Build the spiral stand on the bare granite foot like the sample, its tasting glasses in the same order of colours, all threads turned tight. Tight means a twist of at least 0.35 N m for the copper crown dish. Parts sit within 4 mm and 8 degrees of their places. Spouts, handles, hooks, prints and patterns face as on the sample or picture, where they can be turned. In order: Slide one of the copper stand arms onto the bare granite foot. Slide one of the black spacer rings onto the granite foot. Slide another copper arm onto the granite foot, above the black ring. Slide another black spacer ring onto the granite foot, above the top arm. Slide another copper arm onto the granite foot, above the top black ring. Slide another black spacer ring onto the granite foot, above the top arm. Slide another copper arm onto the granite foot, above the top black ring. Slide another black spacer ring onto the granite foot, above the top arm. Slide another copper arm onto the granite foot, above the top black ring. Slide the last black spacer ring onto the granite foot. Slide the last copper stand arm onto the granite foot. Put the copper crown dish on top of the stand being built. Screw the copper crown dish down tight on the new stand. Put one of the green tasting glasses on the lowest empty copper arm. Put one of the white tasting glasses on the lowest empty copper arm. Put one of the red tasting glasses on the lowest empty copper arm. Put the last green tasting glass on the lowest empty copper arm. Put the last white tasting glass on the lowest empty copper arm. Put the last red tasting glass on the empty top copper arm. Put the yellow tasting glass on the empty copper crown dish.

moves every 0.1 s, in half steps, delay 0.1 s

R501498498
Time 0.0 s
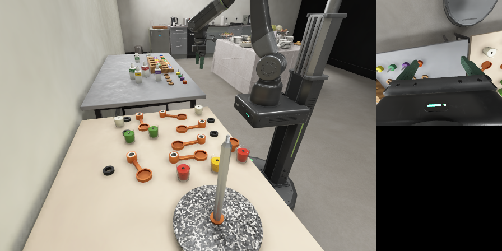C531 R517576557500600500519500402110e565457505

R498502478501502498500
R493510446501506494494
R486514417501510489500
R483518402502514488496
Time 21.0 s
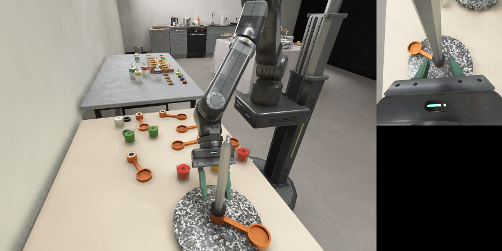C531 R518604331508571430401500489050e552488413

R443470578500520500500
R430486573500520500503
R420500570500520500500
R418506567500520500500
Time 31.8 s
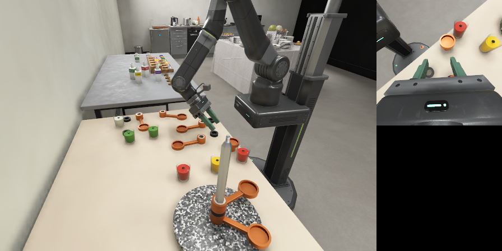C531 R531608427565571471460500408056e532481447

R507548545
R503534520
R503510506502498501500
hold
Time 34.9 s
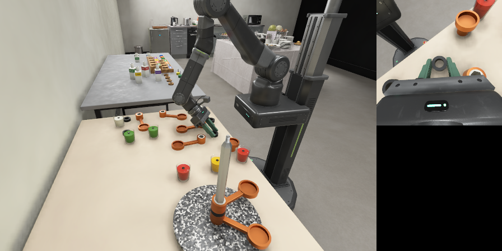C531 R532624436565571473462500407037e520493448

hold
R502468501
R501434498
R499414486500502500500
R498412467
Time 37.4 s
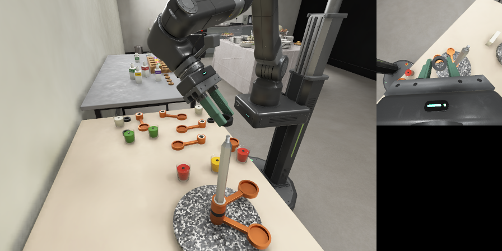C531 R523555344561571464449500414037e552479425

R493478421498504499500
R495498438497504501500
R499504465
R500500491500502500500
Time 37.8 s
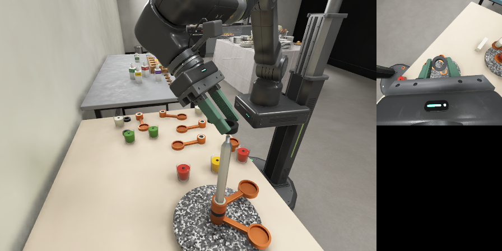C531 R521550327560571463447500415037e550488415

hold
hold
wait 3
R503496504
hold
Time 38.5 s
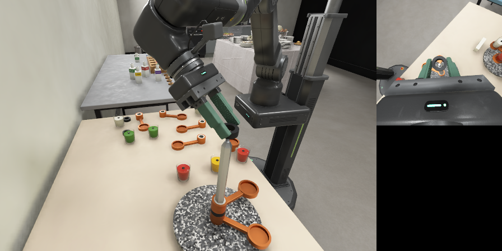C531 R521550325560571462446500416037e550489414

hold
hold
R503518504
R503540504
R501552503
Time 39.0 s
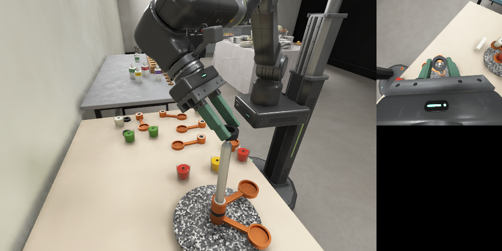C531 R521553326560571462446501416037e550489414

R501558503
R501578503
R502598501
R502608501
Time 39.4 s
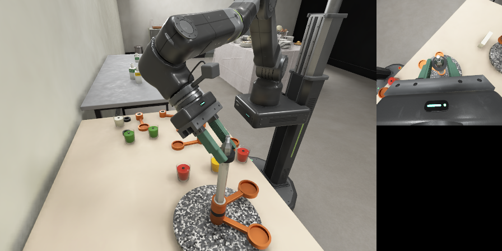C531 R521568326560571462446500416037e548493412

R501608503
R501602503
R501594503
R503568504
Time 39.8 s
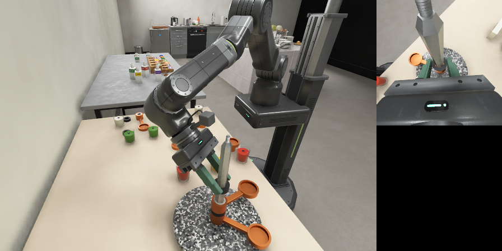C531 R521591326560571462446501416037e544502407

R503542504499500502513
R501516503
hold
hold
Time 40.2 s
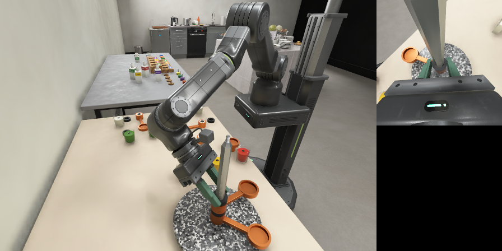C531 R521599326559571462446500416038e542507405

hold
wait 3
R482476515500498500500
R461456533500494500500
R452458563500484500500
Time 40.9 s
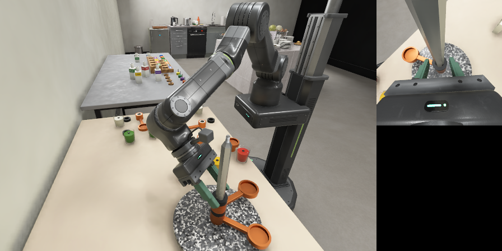C531 R520598327560571463447500415050e542507405

R457478586500474500500
R462496602500470500500
R466506607500470500500
R468512608500470500500
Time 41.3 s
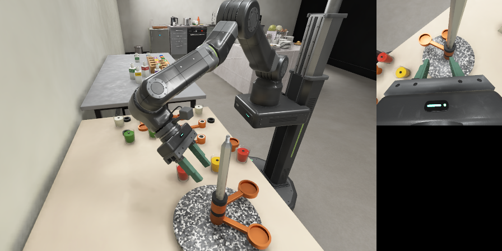C531 R510593343565571472461500408050e536505412

R468514608500470500503
R470514609500470500500
R470512609500470500500
R470512609500470500500
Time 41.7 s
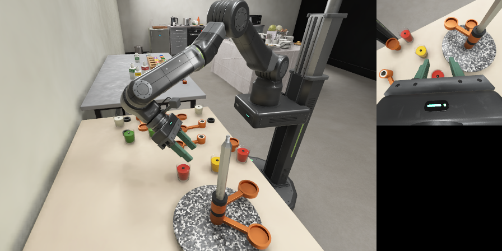C531 R502596366569571487482499402050e530506418

R468514608503470499500
R468514608502470501500
R468514608502468501500
R470512609500468500500
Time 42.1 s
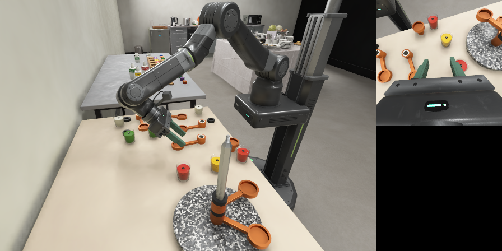C531 R495599389571571502504500400053e524506423

R468512608500470500500
R468512608502470501500
R468514608502470501503
R468514608500470500500
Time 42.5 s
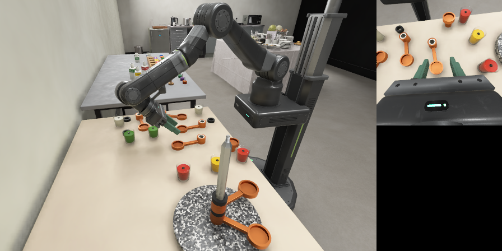C531 R488602412569571518526500403053e520507429

R468514608500470500500
R468514608502470501500
R468514608501470503500
R466514607501470503500
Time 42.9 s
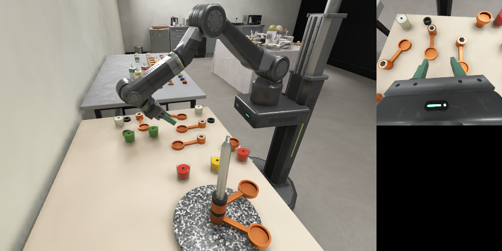C531 R481605435563570532546499411056e515507436

R466514607500470500500
R468514608500468500500
R468514608501468503500
R466514607501470503500
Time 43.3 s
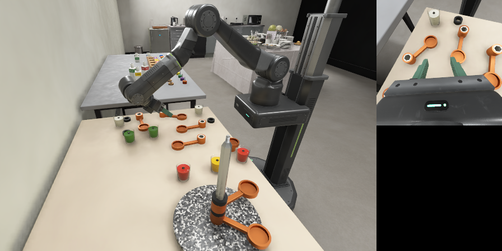C531 R474608458555570545564499424056e512507444

R468514604502472501500
R472512592500474500500
R477508572499478502500
R487504541501488503500
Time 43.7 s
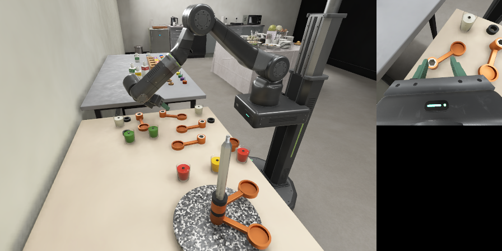C531 R467611480544570555579499438056e508507453

hold
hold
R501500498500498500500
hold
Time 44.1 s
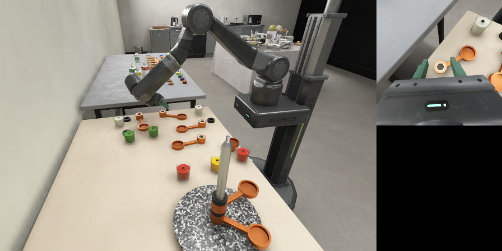C531 R465611485541571558582500443056e508507455

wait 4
R503498499
hold
hold
hold
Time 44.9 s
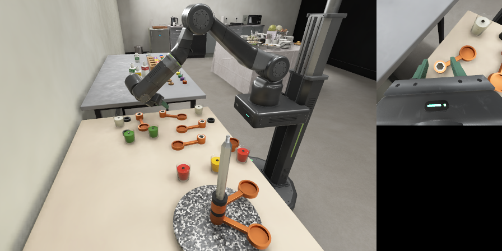C531 R465612485540571558582500443056e508507455

R500524500
R501548498
R503552499
R502536501
R502518501
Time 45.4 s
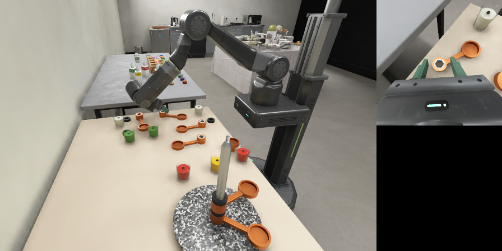C531 R465619484541570558582499443056e506512454

R502506501
hold
R502498501500500500469
hold
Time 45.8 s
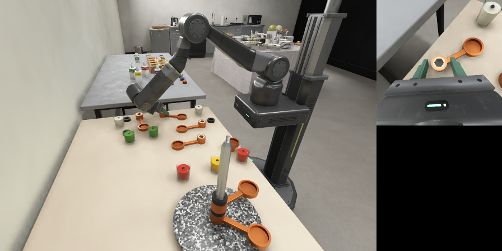C531 R465622485540571558582500443056e505514454

hold
hold
hold
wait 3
R500466500
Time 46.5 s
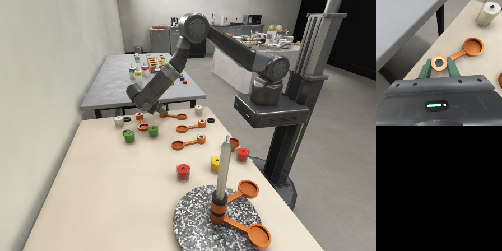C531 R465622485541570558582500443038e505514454

R502434496
R508414482499490502500
R517414461500478500500
R524426436501472498500
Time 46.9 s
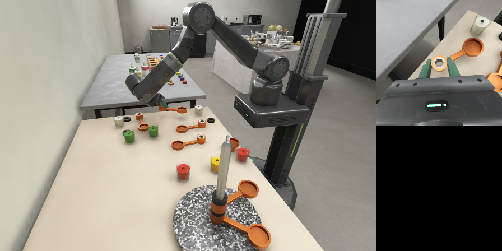C531 R466609482537571560585500448038e509505454

R530444416501472498500
R532456408500470500500
R533458406500470500500
R533458406500470500500
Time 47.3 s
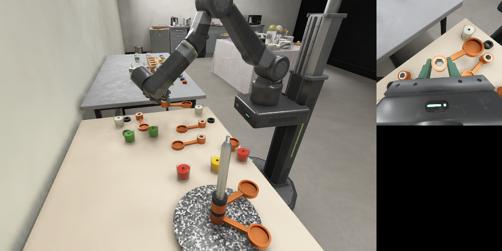C531 R472597464522571567595500468038e522493443

R533458406501470498500
R533460406501470498500
R533460406500470500500
R533458406498470499500
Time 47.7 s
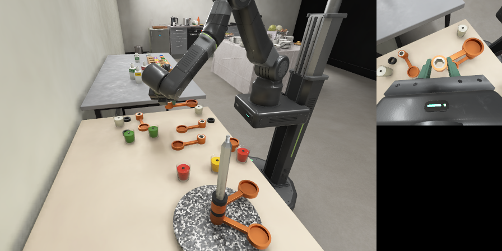C531 R479589443507570571600500490038e534486433

R533456406498470499500
R533458406500470500500
R534458409500470500500
R532458408500470500500
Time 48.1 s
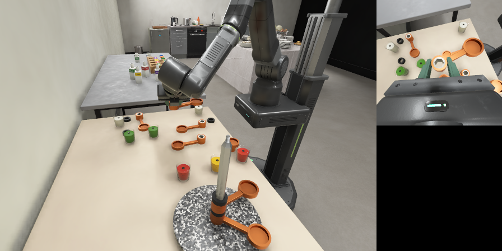C531 R486580422491571570599500513038e547481425

R533456406500470500500
R533458406501470498500
R533458406501470498500
R533458406500470500500
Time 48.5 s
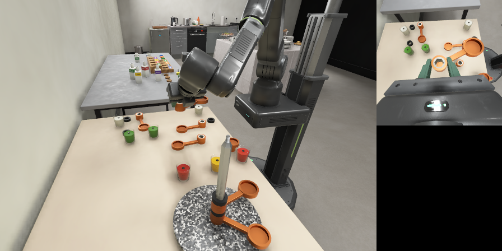C531 R493571402475571566594500535038e558479420

R535458407500470500500
R534458409500470500500
R532458408500470500500
R532456408500470500500
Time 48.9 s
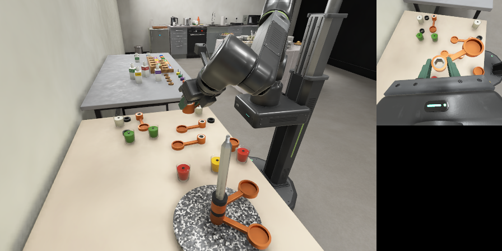C531 R500562381461571559583500555038e567479414

R533458406500470500500
R533458406500470500500
R533458406500470500500
R533460406500468500500
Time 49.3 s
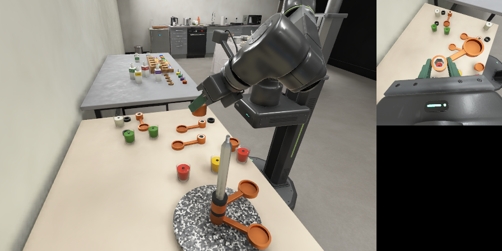C531 R507553360449571549569500573038e575481409

R534464405499468502500
R535472403499468502500
R534482405500470500500
R530494416500472500500
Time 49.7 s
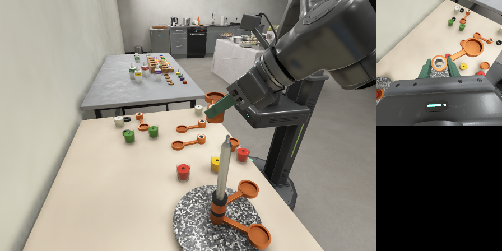C531 R514547339438570535550500587038e581486403

R525504434500478500500
R514502467500488500500
R505500491
hold
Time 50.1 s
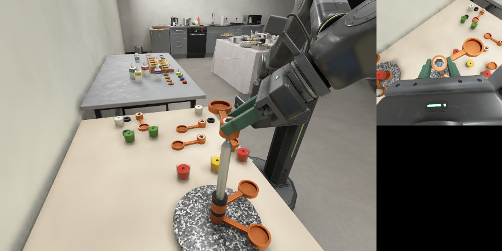C531 R518547327435571527538500592038e584492397

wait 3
R500498504
hold
R500496504
hold
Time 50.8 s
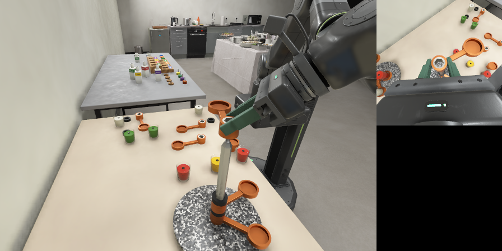C531 R518548327435571527538500592038e584492397

hold
hold
R501516503
R503536504
R503548504
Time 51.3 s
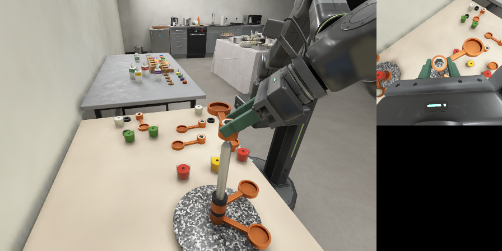C531 R518550327435571527538500592038e584492397

R502552501
R502570501
R501590503
R501600503
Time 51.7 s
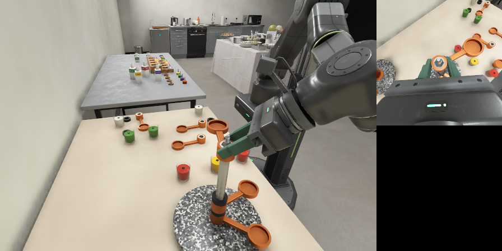C531 R518564327435571527538500592038e584495395

R501602503
R501598503
R501586503
R501562503
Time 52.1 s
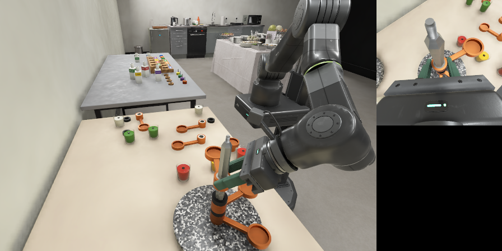C531 R518586327435571527538500592038e583503390

R501538503500498500512
R501516503
R501504503500500500500
hold
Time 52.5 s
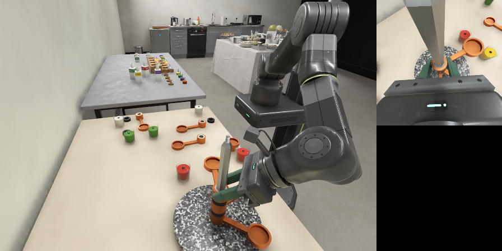C531 R518594327434571527538500593048e582508387

hold
hold
R524474493
R550450488500502500500
R569442508500512500500
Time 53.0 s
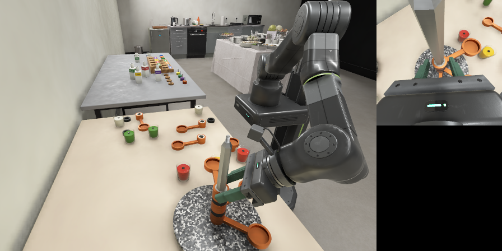C531 R521590326434571527538500593050e583507387

R574452536500522500500
R565476568500530500500
R550500591500536500503
R536516604500540500500
